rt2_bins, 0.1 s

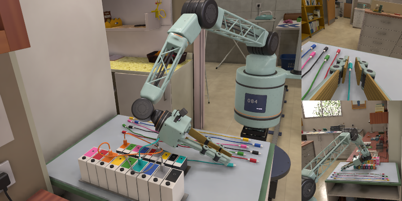R 910 -3 52, -9 90 -43, 100 10 0, 20. Base. Camera 1692 170 597, -80 -47 -38, -48 87 -7

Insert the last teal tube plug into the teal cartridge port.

0 128 129 125 128 128 128 226 128 128 128
